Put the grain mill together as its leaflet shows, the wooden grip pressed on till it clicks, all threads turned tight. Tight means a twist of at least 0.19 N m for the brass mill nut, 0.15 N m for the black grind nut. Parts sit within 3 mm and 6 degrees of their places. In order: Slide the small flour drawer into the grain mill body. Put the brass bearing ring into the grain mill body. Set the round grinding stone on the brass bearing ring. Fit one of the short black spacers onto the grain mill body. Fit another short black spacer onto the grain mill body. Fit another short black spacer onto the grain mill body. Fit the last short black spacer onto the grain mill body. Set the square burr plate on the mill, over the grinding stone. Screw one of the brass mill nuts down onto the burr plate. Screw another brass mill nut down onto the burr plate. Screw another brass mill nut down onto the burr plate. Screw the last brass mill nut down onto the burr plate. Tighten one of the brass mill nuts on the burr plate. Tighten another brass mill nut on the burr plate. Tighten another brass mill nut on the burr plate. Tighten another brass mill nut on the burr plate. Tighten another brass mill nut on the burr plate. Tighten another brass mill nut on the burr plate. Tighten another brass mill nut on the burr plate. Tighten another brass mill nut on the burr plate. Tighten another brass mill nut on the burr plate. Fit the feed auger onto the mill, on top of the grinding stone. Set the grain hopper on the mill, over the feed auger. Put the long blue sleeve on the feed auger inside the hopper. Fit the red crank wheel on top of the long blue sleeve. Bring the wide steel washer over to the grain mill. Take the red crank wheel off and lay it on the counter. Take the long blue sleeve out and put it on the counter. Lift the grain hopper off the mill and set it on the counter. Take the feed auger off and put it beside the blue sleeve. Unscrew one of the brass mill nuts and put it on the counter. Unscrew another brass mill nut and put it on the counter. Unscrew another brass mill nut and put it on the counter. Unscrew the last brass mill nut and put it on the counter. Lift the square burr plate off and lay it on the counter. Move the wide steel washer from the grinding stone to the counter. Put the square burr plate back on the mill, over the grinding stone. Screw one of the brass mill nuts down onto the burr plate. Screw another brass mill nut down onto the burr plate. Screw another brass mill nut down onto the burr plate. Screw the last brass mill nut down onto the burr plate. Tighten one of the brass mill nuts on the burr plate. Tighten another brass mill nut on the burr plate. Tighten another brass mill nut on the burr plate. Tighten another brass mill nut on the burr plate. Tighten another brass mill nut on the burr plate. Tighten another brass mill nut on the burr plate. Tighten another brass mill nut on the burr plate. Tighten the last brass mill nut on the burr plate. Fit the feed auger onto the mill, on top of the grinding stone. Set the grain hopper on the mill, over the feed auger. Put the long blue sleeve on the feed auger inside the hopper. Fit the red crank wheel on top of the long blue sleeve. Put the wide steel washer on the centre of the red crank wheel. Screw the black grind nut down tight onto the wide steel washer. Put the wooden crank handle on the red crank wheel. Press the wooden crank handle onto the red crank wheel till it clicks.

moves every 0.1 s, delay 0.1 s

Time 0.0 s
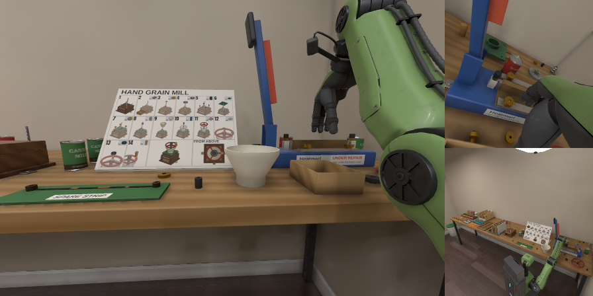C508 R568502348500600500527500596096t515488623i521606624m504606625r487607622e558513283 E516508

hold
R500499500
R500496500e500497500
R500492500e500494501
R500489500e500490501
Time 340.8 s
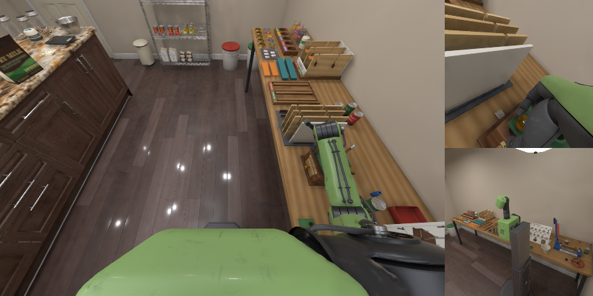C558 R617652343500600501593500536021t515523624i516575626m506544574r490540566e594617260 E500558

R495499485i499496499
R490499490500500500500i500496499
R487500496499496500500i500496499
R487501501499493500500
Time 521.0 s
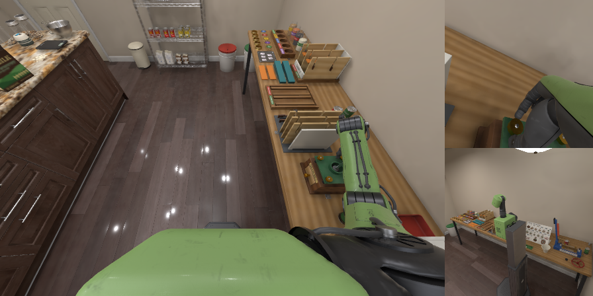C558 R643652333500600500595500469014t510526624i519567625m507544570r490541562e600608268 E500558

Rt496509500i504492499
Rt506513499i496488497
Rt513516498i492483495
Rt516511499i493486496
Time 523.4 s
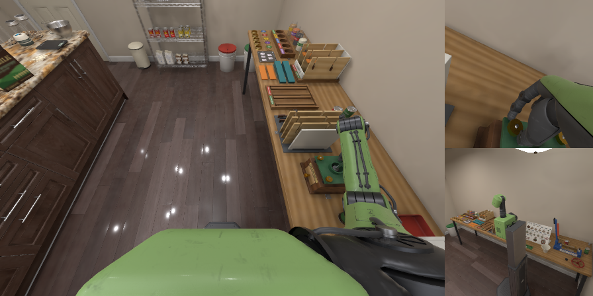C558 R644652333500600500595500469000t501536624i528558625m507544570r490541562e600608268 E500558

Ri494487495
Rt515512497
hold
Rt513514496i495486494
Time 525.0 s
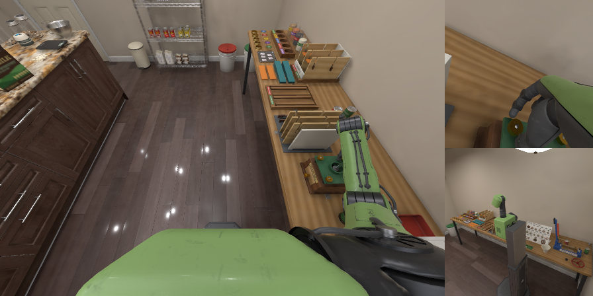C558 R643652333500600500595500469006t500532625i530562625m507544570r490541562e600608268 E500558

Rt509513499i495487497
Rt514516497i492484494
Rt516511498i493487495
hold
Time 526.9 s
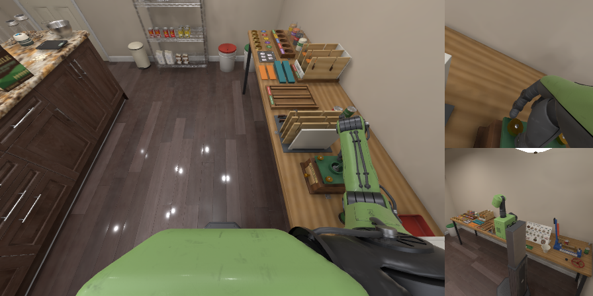C558 R644652333500600500595500469011t506529624i524566625m507544570r490541562e600608268 E500558

Rt499501500i502499500m500500501
Rt501500500i499500500m499500503r500499503
Rt503499500i497501500m499500504r500499504
Rt505506500i494501500
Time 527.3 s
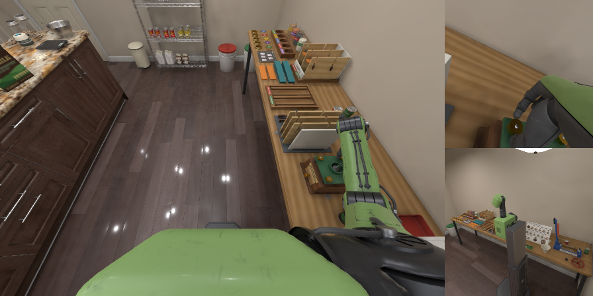C558 R644652333500600500595500469013t510527625i521567625m507543571r490541563e600608268 E500558

Ri497498500
Rt501501499i499496500
Rt501500499i500496500
Ri500495500
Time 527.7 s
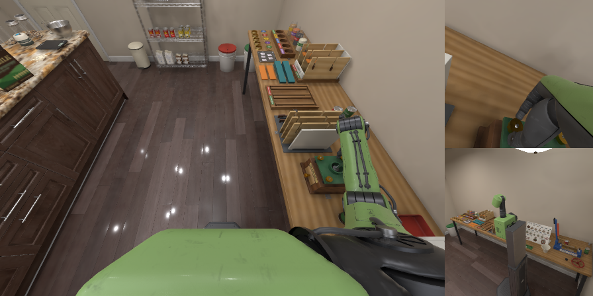C558 R644652333500600500595500469011t514529625i515566625m506543574r490540566e601608268 E500558

Rt501509499i501496499r500500499
Rt501516496i501490497m500500497r500500497
Rt501521494i502486495
Ri502485495m500500497r500500497
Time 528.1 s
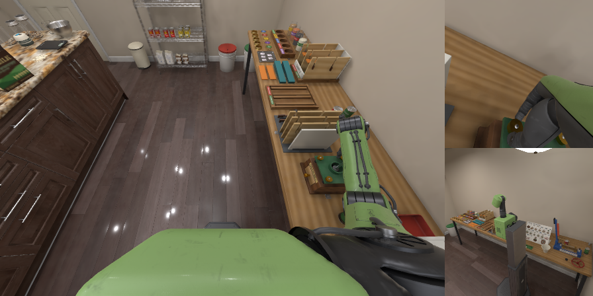C558 R643652333500600500595500469009t515529625i515564625m506543574r490540565e600608268 E500558

Rm500500497r500500497
Rm500500497
Rm500500497r500500497
hold
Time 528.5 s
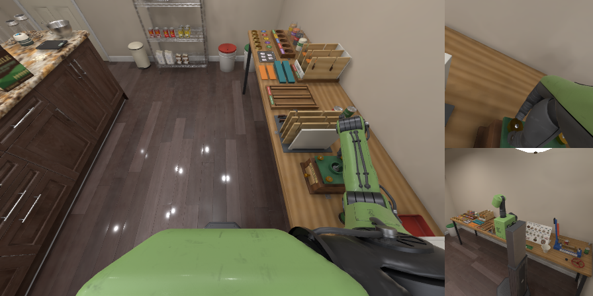C558 R643652333500600500595500468008t515530624i515564625m506544569r490540561e601608268 E500558

Rm500500497r500501497
hold
hold
Rm500500497r500501498
hold
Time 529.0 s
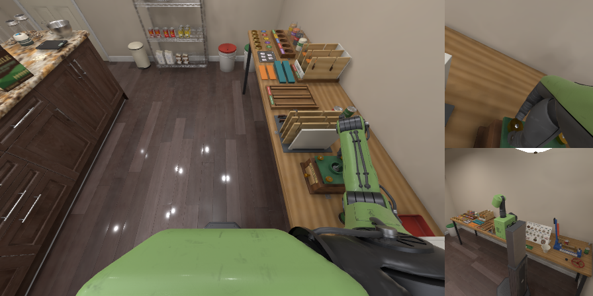C558 R643652333500600500595500468008t515530624i515564625m506544566r490541558e601608268 E500558

hold
Rt500519494m500501499r500501499
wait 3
Rt501511497i502490497m500500501r500500501
Rt500497500i500503500m500500502r500499502
Rt499495500i501505500m500499503r500499503
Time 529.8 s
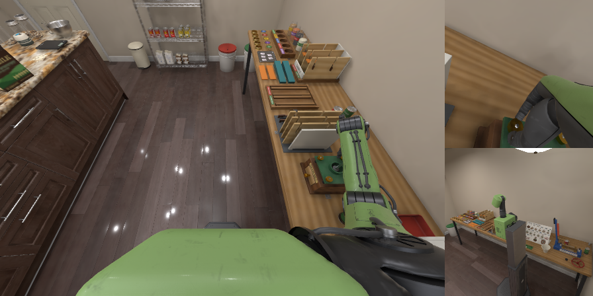C558 R643652333500600500595500468009t515530624i515564625m506545563r490543556e601608268 E500558

Rt494497500i506503500
Rt488502500i511499500m500500503r500500502
Rt485506500i513494500
Rt490508500i509493500r500500501
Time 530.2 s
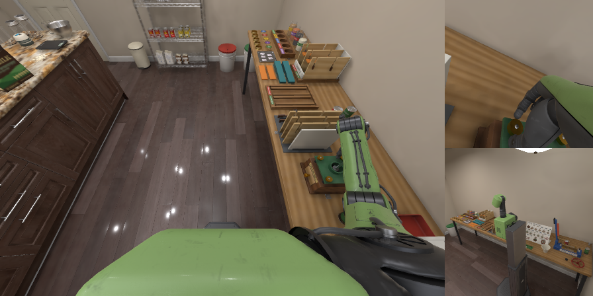C558 R644652333500600500595500469013t507527625i524567625m506544567r490542559e600608268 E500558

Rt499510500i502491499m500500501r500500501
Rt509514498i495486496m500500501
Rt514517497i492483494r500499501
Rt515511498i493487495m500500501
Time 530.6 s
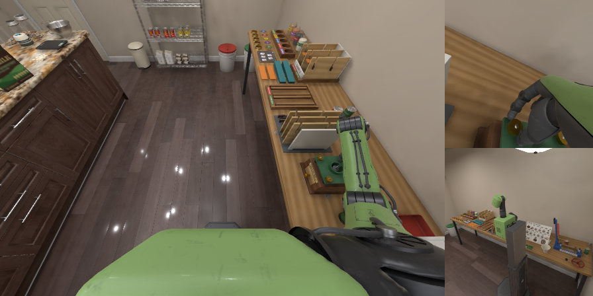C558 R644652333500600500595500469001t501535625i529558625m506544568r490542560e600608268 E500558

Rt515511498r500500501
Rt515512497
Rt514514496i494487494
Rt514515495i494487494
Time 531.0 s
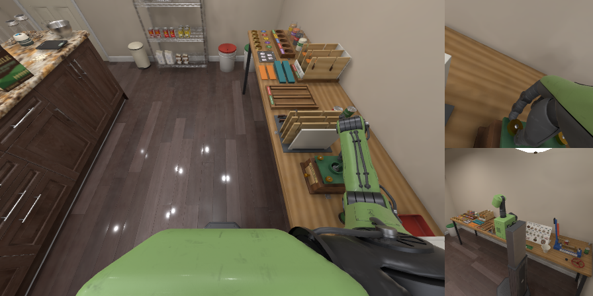C558 R644652333500600500595500469003t506533625i526559625m506544569r490542561e600608268 E500558

Rt514516494i494486493m500500501
Rt513517494i495485494
Rt513518494
Ri498484494
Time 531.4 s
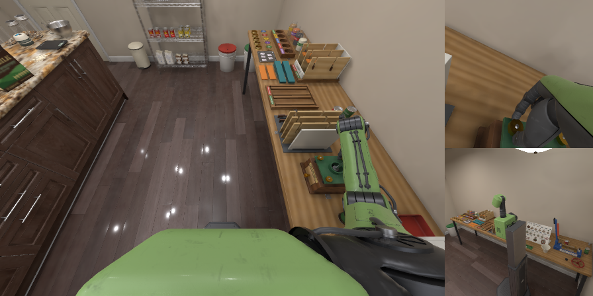C558 R644652333500600500595500469006t507532624i520561625m506544570r490542561e600608268 E500558

Rt508498500i497503500
Rt508495500i497505500
Rt507495500i499506500
Rt499498500i503503500
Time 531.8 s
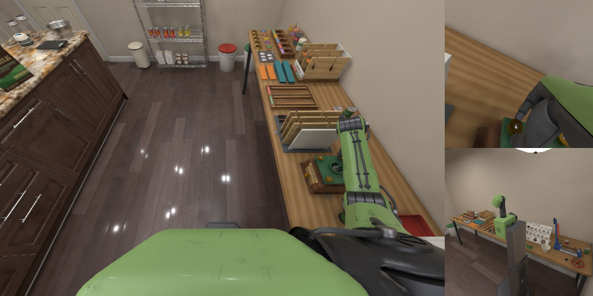C558 R644652333500600500595500469013t513527624i515566625m506544570r490542561e601608269 E500558

Rt491501500i509500500
Rt487505500i513495500
Rt488507500i512493500r500500501
Rt495509500i505492499
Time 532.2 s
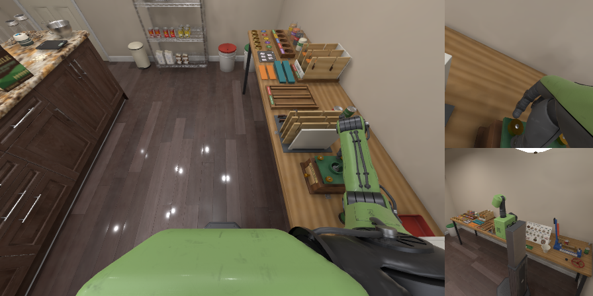C558 R643652333500600500595500469013t506527624i524566625m506544570r490542561e600608268 E500558

Rt505513499i497488497
Rt512517498i492484495
Rt516512499
hold
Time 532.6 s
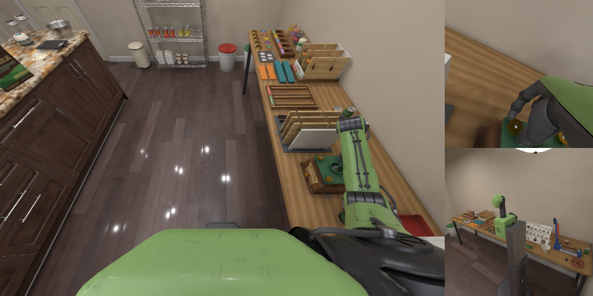C558 R644652333500600500595500469001t502536625i528558625m506544570r490542562e600608268 E500558

Rt515512497i494488495
Ri493487494
Rt513515495
Rt514516494
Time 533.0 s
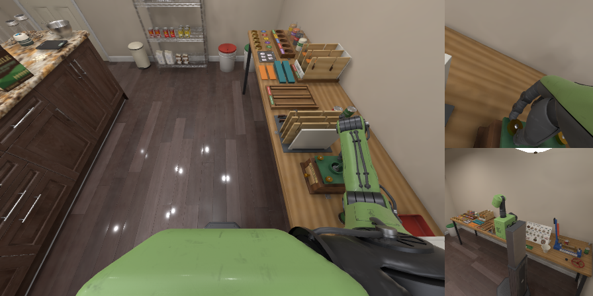C558 R644652333500600500595500469004t506533625i525560625m506544570r490542562e601608268 E500558

Rt514517494i496486494
Rt514518494i496485494
Rt513518494i496484494
Rt509518494
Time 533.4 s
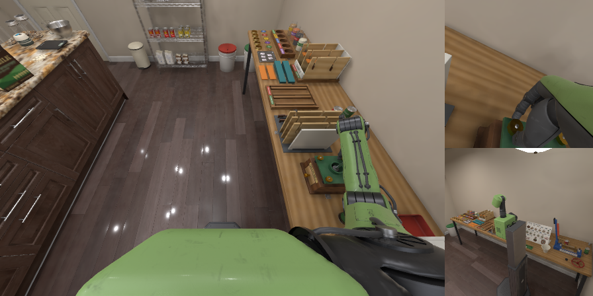C558 R644652333500600500595500469006t508532624i520562625m506544570r490542562e600608268 E500558

Rt508511496i499490496
Rt507500499i500501499
Rt506494500i500507500
hold
